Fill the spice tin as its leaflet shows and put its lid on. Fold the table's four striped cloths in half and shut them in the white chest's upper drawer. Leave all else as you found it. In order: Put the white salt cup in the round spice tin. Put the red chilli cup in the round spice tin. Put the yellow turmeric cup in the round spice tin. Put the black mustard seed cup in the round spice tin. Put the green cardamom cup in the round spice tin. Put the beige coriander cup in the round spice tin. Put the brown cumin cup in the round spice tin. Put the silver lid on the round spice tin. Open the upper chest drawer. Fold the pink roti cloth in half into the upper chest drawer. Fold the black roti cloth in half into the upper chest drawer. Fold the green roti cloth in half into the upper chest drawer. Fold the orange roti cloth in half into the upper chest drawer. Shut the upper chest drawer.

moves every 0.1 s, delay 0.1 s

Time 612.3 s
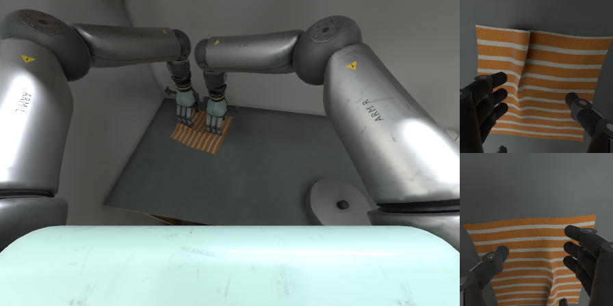C558 R491631366501600498467498406072t500454645i523544646m500544646r477544646e545533319 L459630381501600497534502594076t500548645i523454647m500454647r477454647e427531318 E500558

hold
hold
hold
hold
hold
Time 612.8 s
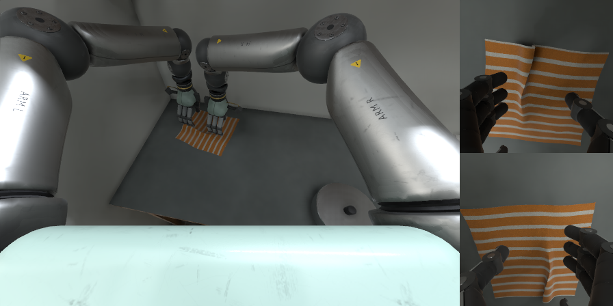C558 R490630366500600498467498406072t500454645i523544646m500544646r477544646e543533321 L458628382500600498534502594076t500548645i523454647m500454647r477454647e426531320 E500558

hold
hold
hold
hold
R501502499t500502500i500497500m500497500r500497500 L500502499t500498500i500503500m500503500r500502500
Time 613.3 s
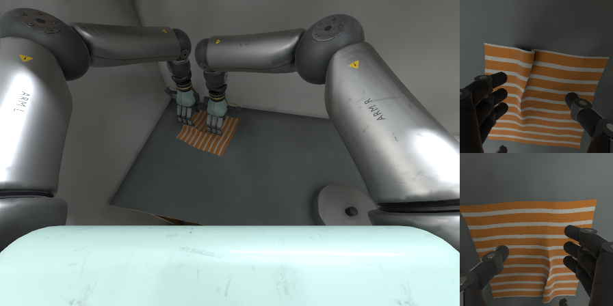C558 R490630366500600498467498406072t500454645i523544646m500544646r477544646e544533320 L458629382500600498534502594076t500548645i523454647m500454647r477454647e426531320 E500558

R501505500t500501500i500499500m500499500r500499500 L501505500t500495500i500505500m500505500r500505500
R502509500500501500500t500510499i500495500m500495500r500495500 L502509501500501500500i500505500m500505500
R504513500500502501500t500501500i500499500m500499500r500499500 L503513501t500496500i500505500m500505500r500505500
R504516501500502501500t500503500i500497500m500497500r500497500 L503516502500502501500t500499500i500501500m500501500r500501500
R504516501t500512499i500493500m500493500r500493500 L503516502t500491499i500505500m500505500r500505500
